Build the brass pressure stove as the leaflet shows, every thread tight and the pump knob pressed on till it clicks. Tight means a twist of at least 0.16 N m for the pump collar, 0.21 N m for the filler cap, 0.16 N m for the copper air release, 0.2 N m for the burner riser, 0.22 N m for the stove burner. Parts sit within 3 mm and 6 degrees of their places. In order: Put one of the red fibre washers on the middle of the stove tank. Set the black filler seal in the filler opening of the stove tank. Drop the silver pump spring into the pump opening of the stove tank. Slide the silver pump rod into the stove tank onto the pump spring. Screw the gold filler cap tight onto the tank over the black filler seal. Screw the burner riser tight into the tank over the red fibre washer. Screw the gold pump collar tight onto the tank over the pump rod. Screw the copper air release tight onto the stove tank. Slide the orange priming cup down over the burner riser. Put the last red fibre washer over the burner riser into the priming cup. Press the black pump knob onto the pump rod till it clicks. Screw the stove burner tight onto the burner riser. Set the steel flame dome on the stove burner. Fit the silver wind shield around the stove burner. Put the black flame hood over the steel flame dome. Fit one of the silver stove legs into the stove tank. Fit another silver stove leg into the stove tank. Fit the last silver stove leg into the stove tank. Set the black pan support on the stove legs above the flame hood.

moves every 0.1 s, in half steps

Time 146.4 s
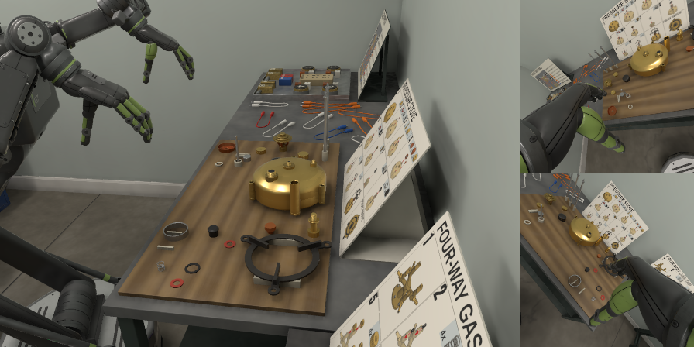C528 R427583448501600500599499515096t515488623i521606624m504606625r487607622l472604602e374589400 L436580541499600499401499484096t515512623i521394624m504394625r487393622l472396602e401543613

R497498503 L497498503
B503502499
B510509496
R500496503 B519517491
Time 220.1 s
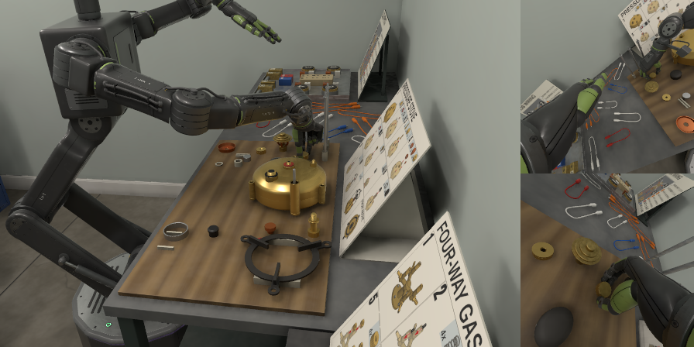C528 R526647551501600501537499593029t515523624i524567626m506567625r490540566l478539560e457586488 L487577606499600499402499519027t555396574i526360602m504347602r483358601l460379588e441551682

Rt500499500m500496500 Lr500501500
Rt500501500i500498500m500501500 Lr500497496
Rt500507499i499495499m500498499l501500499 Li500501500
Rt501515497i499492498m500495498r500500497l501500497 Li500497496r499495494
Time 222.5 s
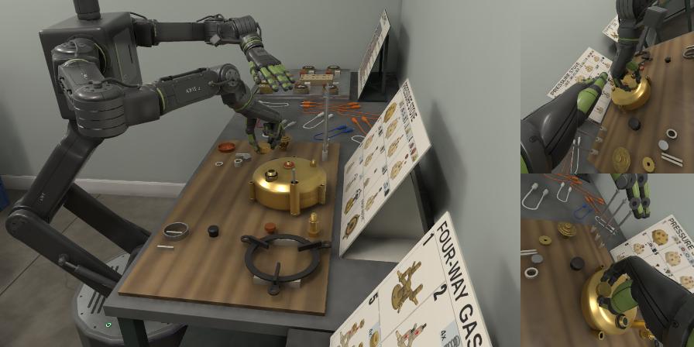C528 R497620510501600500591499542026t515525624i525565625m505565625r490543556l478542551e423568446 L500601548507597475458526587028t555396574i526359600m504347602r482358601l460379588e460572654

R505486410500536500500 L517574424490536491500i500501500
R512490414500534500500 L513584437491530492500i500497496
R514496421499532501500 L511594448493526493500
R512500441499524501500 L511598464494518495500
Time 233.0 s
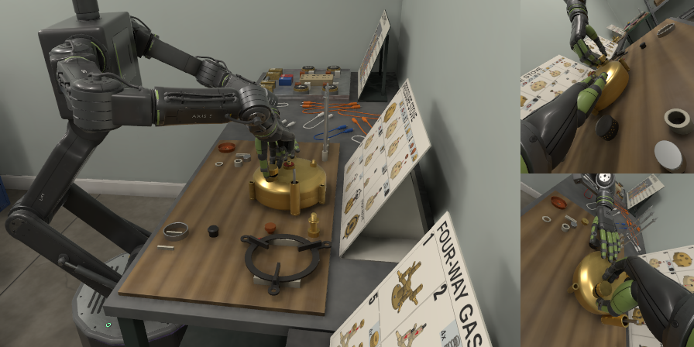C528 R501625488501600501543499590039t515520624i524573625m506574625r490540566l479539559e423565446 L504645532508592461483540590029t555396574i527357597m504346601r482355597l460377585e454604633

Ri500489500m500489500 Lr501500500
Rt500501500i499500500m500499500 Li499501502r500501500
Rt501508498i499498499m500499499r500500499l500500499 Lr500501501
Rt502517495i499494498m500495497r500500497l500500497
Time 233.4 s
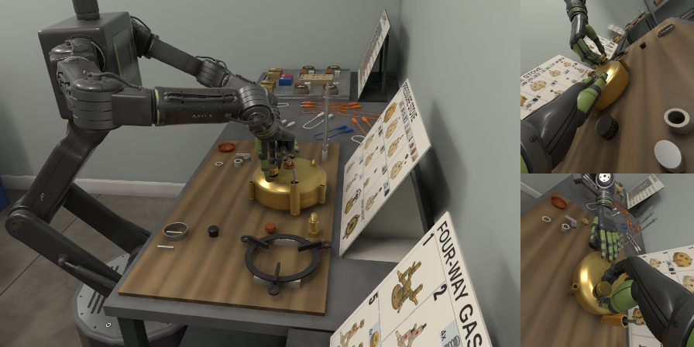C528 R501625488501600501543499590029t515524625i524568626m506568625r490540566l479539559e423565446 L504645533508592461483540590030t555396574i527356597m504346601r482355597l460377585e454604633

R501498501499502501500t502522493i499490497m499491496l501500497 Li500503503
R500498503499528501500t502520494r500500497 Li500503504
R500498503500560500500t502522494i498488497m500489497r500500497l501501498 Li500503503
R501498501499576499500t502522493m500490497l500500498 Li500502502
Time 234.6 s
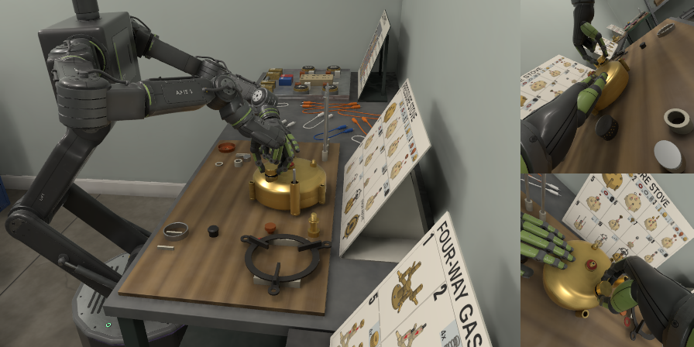C528 R501625489500600500599500488025t515527624i524567625m506567625r490541557l478541552e420563444 L504645532508592461483540590030t555396574i527357597m504346601r482355597l460377585e454604633

R504498501500608500500r500501499
R503498500500610500500e588500552 Li500502503
R503498500499612501500
R503498500499612501500e580502563
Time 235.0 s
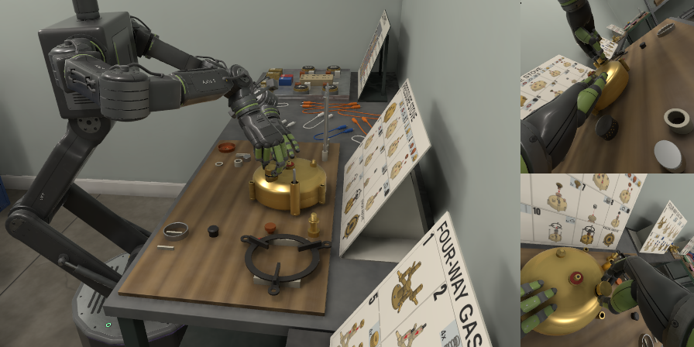C528 R502625490501600499553499415025t514526624i524566625m506567625r490542556l478542551e437564455 L504645533508592461483540590030t555396574i527356597m504346601r482355597l460377585e454604633

R500498500500612503500e572500567 Li500502502
R499500501500612503500e565480568 Le505490491
R499500501500610503500e555462568 Lr501501502
R499498501499612501500e548452569
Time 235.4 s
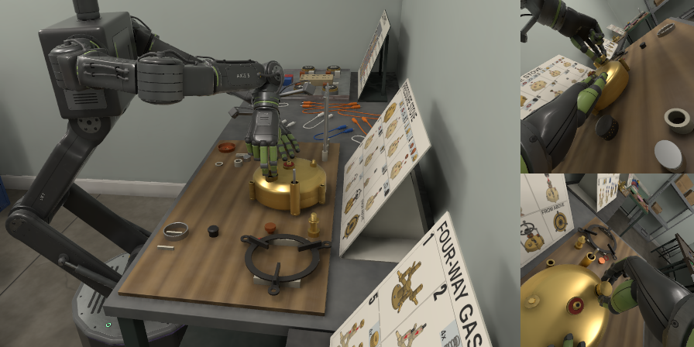C528 R502625489499600500473499404025t514527624i524567625m506567625r490542556l478542551e450560469 L504645533508592461483540590030t555396574i527356597m505346601r483355597l460377585e454604633

R500498500500610500500e539458564 Lr500501501
R500498500500606500500e530478554 Lr500504504
R500496500500568500500 Lr500505505
R500498500500526500500 Lr500501500
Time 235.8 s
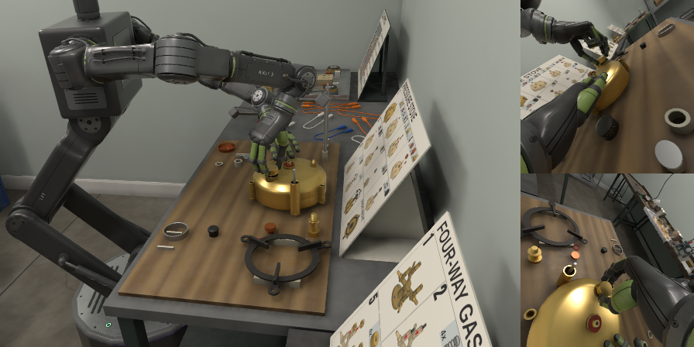C528 R503625489499600499417499444025t514527624i524567625m506567625r490542556l478542551e456555480 L504645532508592461484540590029t555396574i527357597m505347602r483356599l460377585e454604633

Lr500500499
Lr500500498
Rt504518495i499491498m500492498 Lr500500498
R499498501500496500500t501507498i499497499m500497499 Lr500500498
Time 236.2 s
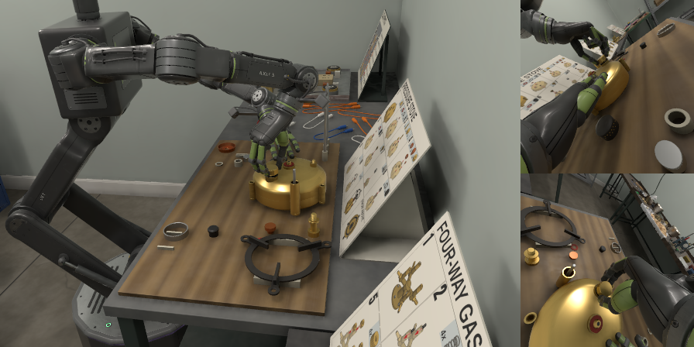C528 R503625489499600500416499445025t514527624i524567625m506567625r490542556l478542551e456556480 L504645532508592461483540590029t555396574i527357597m505347602r483356599l460377585e454604633

R497498503500486500500t500499500i500501500m500501500 Lr500500498
R499500501500452500500t499497500i500503500m500503500e491476492 Lr500500497
R499500501500414500500t499496500i500504500m500505500 Lm499528522r499499496
R499498501500396500500t500494500i500506500m500507500r500498503l500499501 Lr500501498
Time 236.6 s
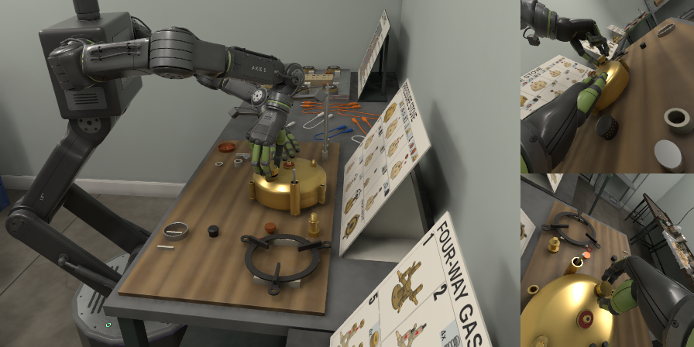C528 R503625489499600499449499414034t514523624i524571625m506572625r490542556l478542551e455551477 L504645533508592460483540590030t555396574i527356597m504346601r482356596l460377585e454604634

R499498501500392500500t501496500i500504500m500504500r500498506l500498505 Lr500500499
R500498500500392500500r500498506l500499504e459474450 Li499502502r500501502
R499500501500392500500r500500503l500500504e450490439
R499500501500392500500r500500502l501499504 Lr500501503
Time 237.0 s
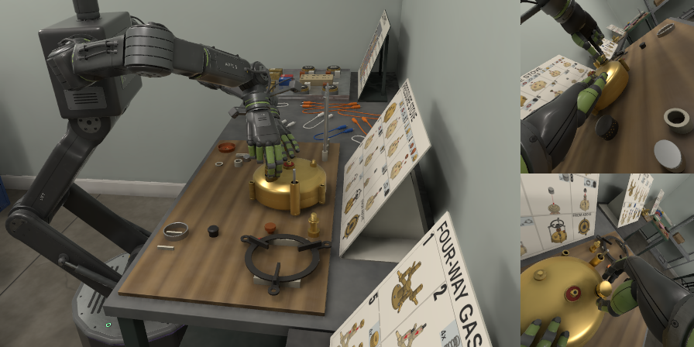C528 R502626490500600499527499404040t515520624i524574625m506575625r490540562l478540556e446547466 L504645533508592461483540590030t555396574i526356596m504346601r482356597l460377585e454604633

R499500501500392500500r500500502l501499504e429524423 Li500502502m500529523r500500501
R501496501500392500500r500500502
R500498500501394499500r500500502 Lr500500501
R500498500501396499500r500500502e416532441 Li500502503
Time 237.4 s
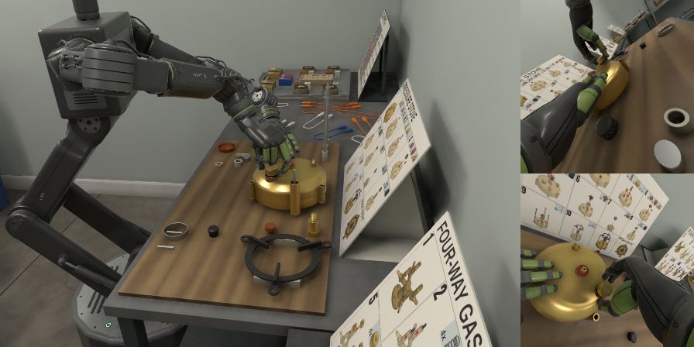C528 R501625490500600499588499453040t515519624i524574625m506575625r490540565l479539559e430551451 L504645533508592461483540590030t555396574i527357596m504346601r482355597l460377585e454604633

R500498500500400500500
R501498499500412500500 Lr500499499
R501500499503424500500 Lr500500499
R501500499503432500500 Li500502502
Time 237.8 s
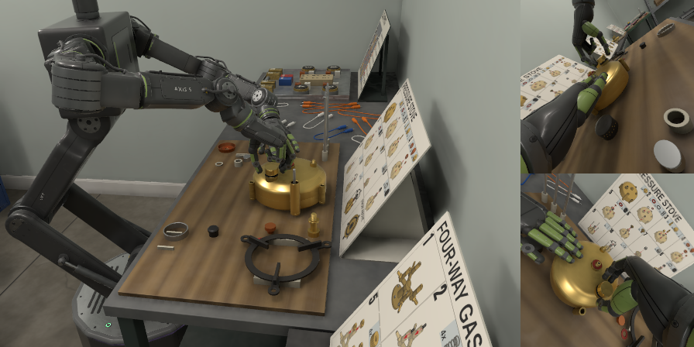C528 R501625489501600500599499514040t515519624i524574625m506575625r490540566l479539559e418556444 L504645533508592461483540590030t555396574i527356597m504346601r482354597l460377585e454604633

R501500499501434501500 Lr500501501
R501498499500436500500
R503498500500436500500e503516500
R501500499500434500500e511530502
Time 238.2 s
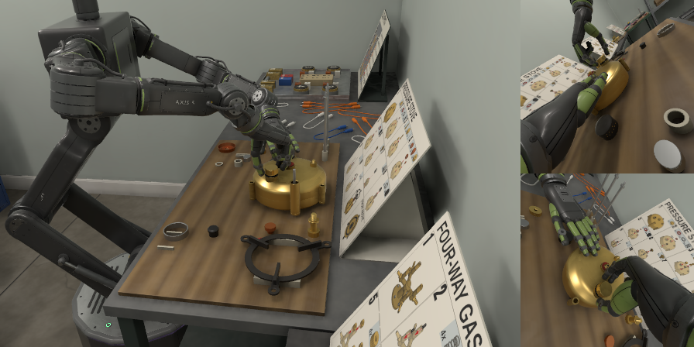C528 R501625489500600500581500558040t515519624i524574625m506575625r490540566l479539559e417558443 L504645533508592461483540590030t555396574i527356597m504346601r482355597l460377585e454604633

R500500500500428500500e522538506
R500498503501422499500e533542514 Le508488488
R502498504501434499500
R500498503501464499500e522522511
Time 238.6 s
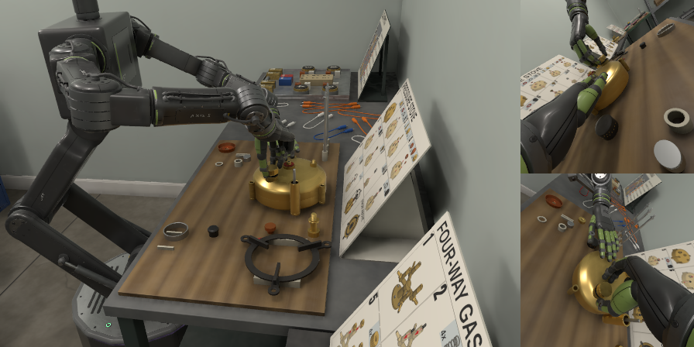C528 R501625488501600501544499590040t515519624i524574625m506575625r490540566l479539559e423565446 L504645533508592461483540590030t555396574i527356597m504346601r482355597l460377585e454604634

Li500503503m500529523
hold
Lr500501500
Rt500510500i500489500m500490500
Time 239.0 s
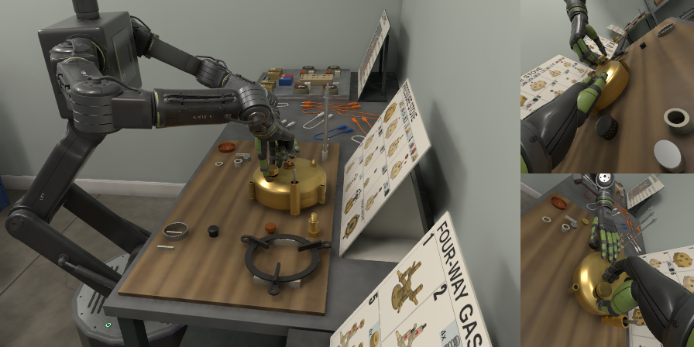C528 R501625488501600501543498590040t515519624i524574625m506575625r490540566l479539559e423567446 L504645533508592461483540590030t555396574i527357597m504346601r482355597l460377585e454604634

R501500501t500512500i500488500m500488500
Rt500508500i499495500m501492500
Rt501504499i499501499m500502499r500500499 Lr500499500
R500500500499500501500t501513496i498496498m500498497r500500497l500500498 Lr500501502
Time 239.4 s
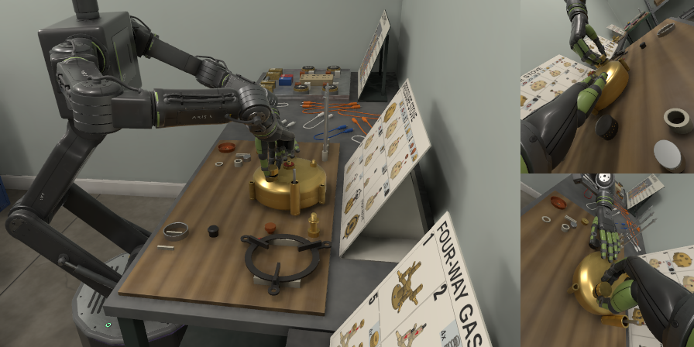C528 R501625488501600501543499590028t515525625i524567625m506568625r490540565l479539559e423567446 L504645533508592461483540590030t555396574i527357597m504346601r482354596l460377585e454604633

Rt502521493i499491497m499493496l501500497 Lr500501501
R500498503500514500500m500492497r500500497 Li500503504
R500498503500546500500t502521494i499488497m500490497r500500497l501501497 Lm499529522
R500498503500572500500r500500497 Lr500501501
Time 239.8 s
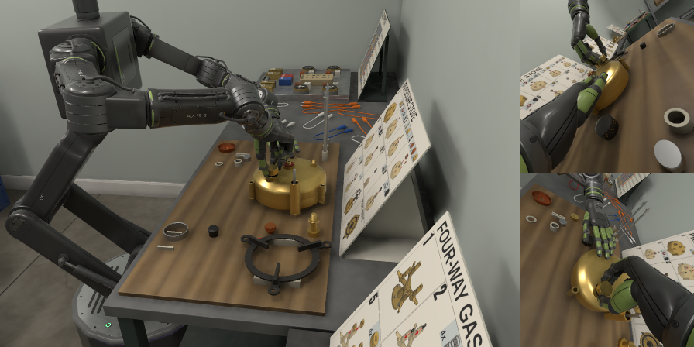C528 R501625488500600500562500579026t515526624i525566625m506567624r490540561l479540555e421566445 L504645533508592461483540590030t555396574i527357597m504346601r482355597l460377585e454604634

R500498503500578500500r500500497l500500498 Li500503503r500501502
R500498503500576500500r500500497l500500498 Li500502503r500500501
R500500503500572500500
R500500503500574500500r500501498l500501498 Li500502502
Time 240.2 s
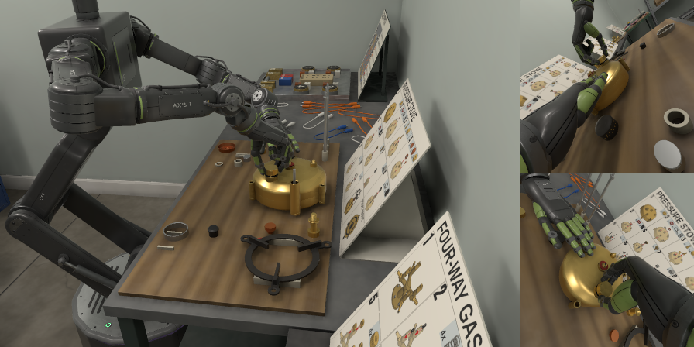C528 R501625489501600500594499534025t514526624i525566625m506567625r490540558l479540553e415564442 L504645533508592461483540590030t555396574i527356597m504346601r482355597l460377585e454604633

R501500501500578500500 Li500505506m500529522
R501500501500580500500 Li500502502
R501500501500588500500t504521494r499501499l500501499 Lm500528522
R501500501499600501500e560500526 Li501502501r500499499
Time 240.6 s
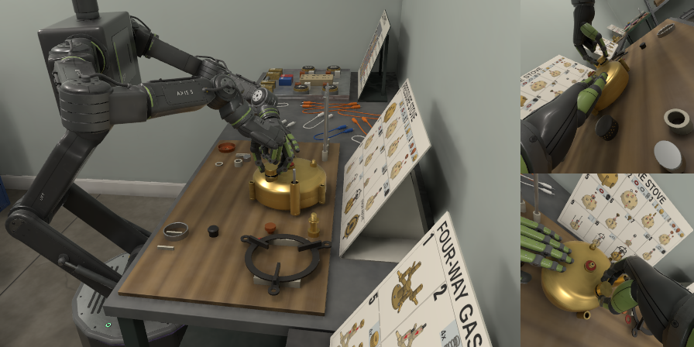C528 R501625490501600500596499473025t514526624i525566625m506567625r490541557l478541551e419565444 L504645532508592461483540590029t555396574i527357597m504346601r482355597l460377585e454604633

R501500501499606501500
R501500501499610501500t505521494r500502499 Lm500528522r500501500
R500498500499612501500e586504560 Lr500499499e506490490
R500498500499612501500 Li500503503r500501500
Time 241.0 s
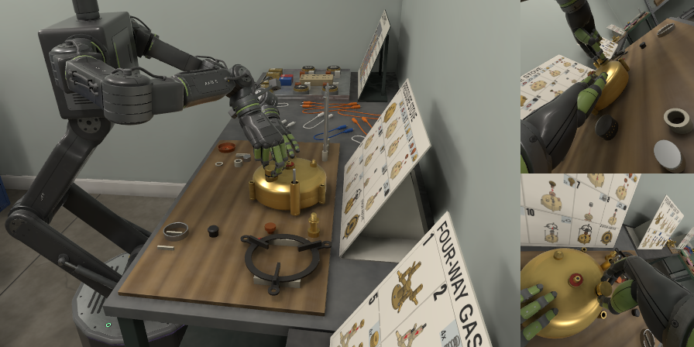C528 R502625490501600500547499412025t515526624i525566625m506567625r490543556l478542551e435566454 L504645533508592461483540590030t555396574i527357596m504346601r482354596l460377585e454604633

R499500501499612504500e576498568 Lr500501501
R499500501499612504500e569474570 Li500502503e505492488
R499500501499612504500e561458570 Le504492490
R499500501500612503500e551452569 Li499503504
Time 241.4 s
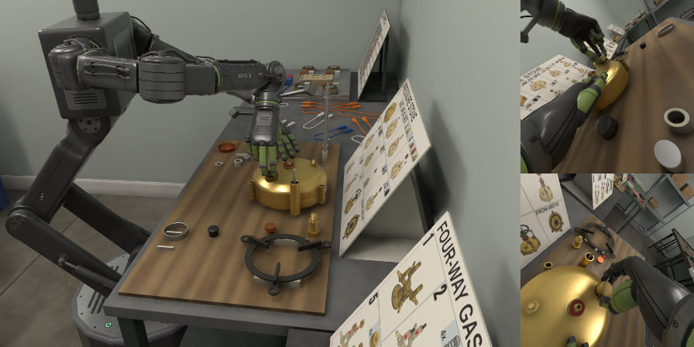C528 R503626489500600499468499405025t515526624i525566625m506567624r490543556l478542551e449561468 L504645533508592461483540590030t555396574i527356597m504346601r482355597l460377585e454604633

R499498501500612503500e544456568 Li499503503
R499498501500610503500e538470563
R500498503500578500500e521482540
R500498503500534500500
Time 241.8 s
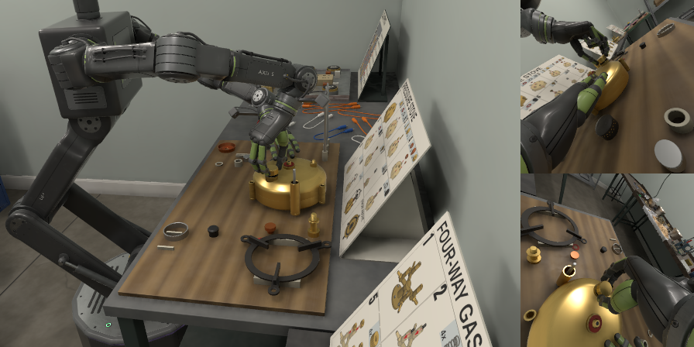C528 R503625489499600499417499445025t516527624i525566625m506567625r490543556l478542551e456554480 L504645533507592461484540590030t555396574i527357597m504346601r482355597l460377585e454604633

R499498501
hold
Lr501501501
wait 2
R499498501
Re500494503 Li499503504r500501501
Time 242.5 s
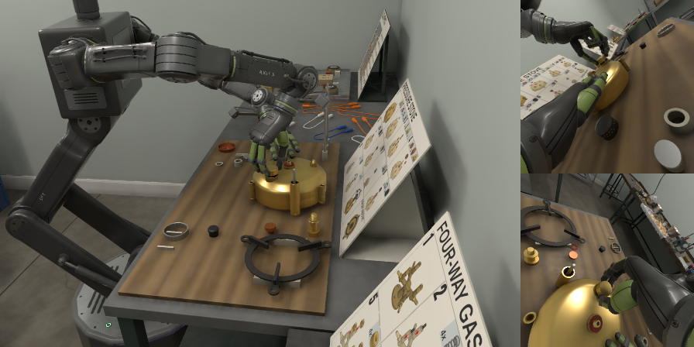C528 R503625489499600500416499445025t516527624i525566625m506567625r490543556l478542551e457555480 L504645533508592461483540590030t555396574i527357597m504346601r483355597l460377585e454604633

hold
R497498503
Rt501521493 Li499503503m500528522r500501502
Rt500514496i498492498m500494498 Li499502503
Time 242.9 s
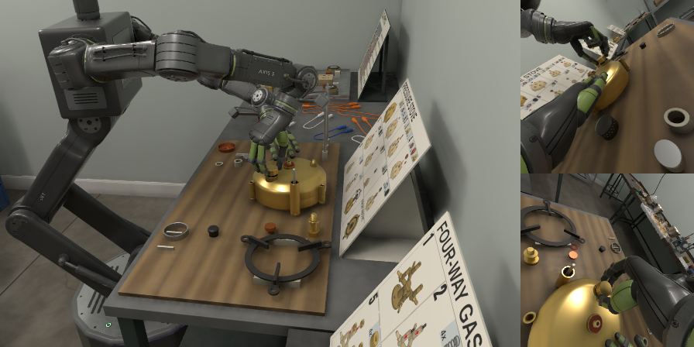C528 R503625489499600500416499445025t516526624i525566625m506567625r490543556l478542551e457554480 L504645533508592461484540590030t555396574i527357597m504346601r482355597l460377585e454604633

R499498501500494500500t500503500i500498500m500499500 Li499503503
R497500503500476500500t500499500i500502500m500502500 Li499502502r500500499
R497500503500440500500t500497500i500504500m500504500 Li499504504r501500500
R499500501500408500500t499495500i500507500m500506500r500500501l500500501e482466478 Li499503503r500501500
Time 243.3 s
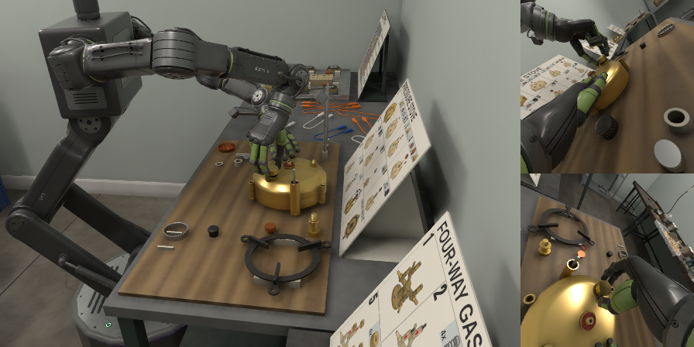C528 R502626490499600499437499422032t517524624i525570626m506570625r490543556l478542551e455552479 L504645533508592461483540590030t555396574i527356597m504346601r483354597l460377585e454604633

R500498500500394500500t498495500i499506500r500497503 Lr500502502
R500498500500392500500i499503500r500498506l501498505 Lr500501501
R500500500500392500500t499499500r500500505l500499503e455496439 Lr500501502
R499500501500392500500r500500503l501497504e445514427 Lr500501501
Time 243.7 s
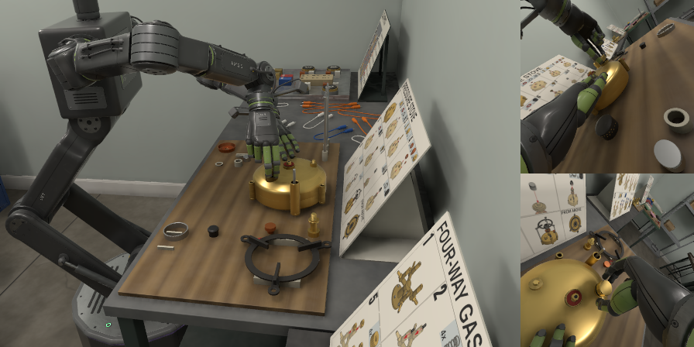C528 R502626490499600499513499401040t515520624i524575626m506574625r490541562l478540555e448547469 L504645533508592461483540590030t555396574i527357597m504346601r482355597l460377585e454604633

R500498500500392500500r500500502l501498503
R500498500501392499500r500500502e425526422 Lr500501501
R499498501501392499500r500500502 Lm500527522
R499498499500394500500r500500502l500501501
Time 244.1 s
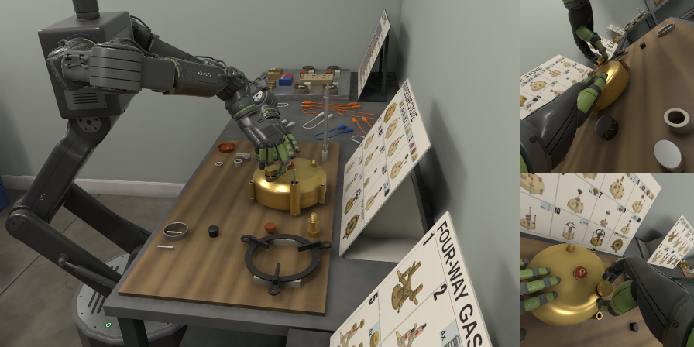C528 R501626490500600499581499441040t515520624i524575626m506574625r490541564l479538558e433551453 L504645533508592461483540590030t555396574i527357597m504346601r482355597l460377585e454604633

R500498500500398500500
R500500500501404499500l500501501
R501500499501416499500r500499501l500500501e452508476
R501498499501426501500
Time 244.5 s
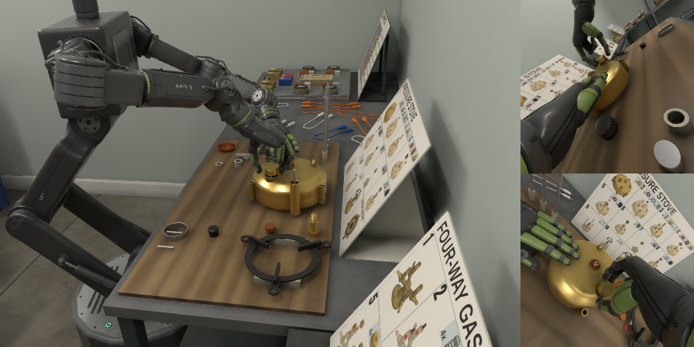C528 R500626490501600499600499505040t515520624i524575626m506574625r490540566l479539559e419555444 L504645533508592461483540590030t555396574i526357597m504346601r482355597l460377585e454604633

R503498500501432501500
R501500499501434499500 Li500503503r500501502
R501500499501438499500e497518497
R503498500500438500500e506530500 Lm500528522r500501501
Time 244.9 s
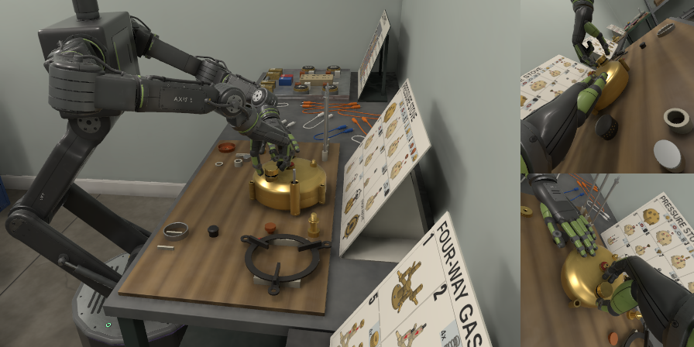C528 R501626489501600500586499551040t515520624i524575626m506574625r490540566l479539559e417556443 L504645533508592461483540590030t555396574i527357596m504346601r482355597l460377585e454604633

R500500500500434500500e510538501 Li500503504r500504504
R500500500500428500500e522538506 Lr500505505
R501498501500422500500e535538515 Lr500501500e506492487
R502498504501440499500 Lr500500499
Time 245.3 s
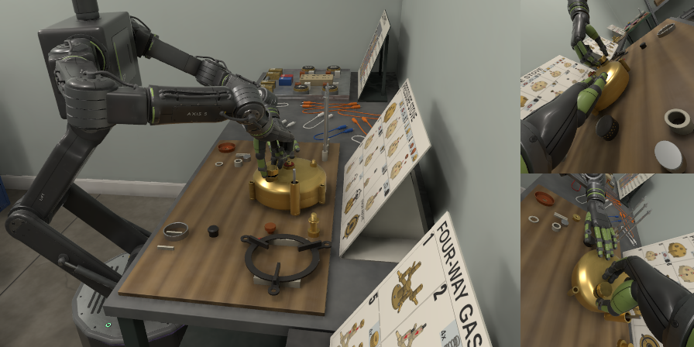C528 R501625489501600501549499587040t515520624i524575626m506574625r490540566l479539559e421564445 L504645532508592460483540590029t555396574i527357598m504347602r483357599l460377585e454604634

R502500504501470499500 Li500502502r500499498
Lm500526521r499500498
Lr499500498
Li499501502r499500497
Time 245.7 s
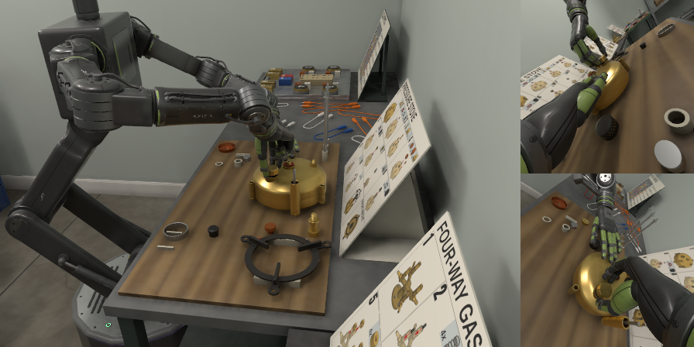C528 R501625489501600501543499590040t515520624i524575626m506574625r490540566l479539559e424565446 L504645533508592461483540590029t555396574i527357597m504347602r482356599l460377585e454604634

R500498500
Li500501502r500502499
R501498499 Li499505505r500498496
Li499506506r500497497
